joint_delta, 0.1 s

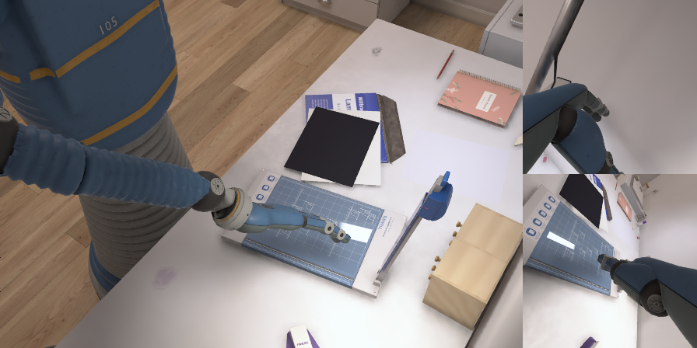R joints 98 26 43 95 37 20 -148, 737 -134 147, 41 -25 -88, 30 94 -13, 45, tips 109 153 126, 43 221 164, 7 227 178, -30 223 163. L joints 164 66 34 115 62 37 -50, 753 391 813, 65 -63 -42, -71 -70 -6, 154, tips 26 17 196, 37 -167 198, 7 -168 200, -22 -169 194. Torso joints 430. Camera 1138 -639 1275, -42 48 -77, 80 60 -6

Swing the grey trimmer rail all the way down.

R500500500499500499500513t472371570i485454531m503346463r510353481
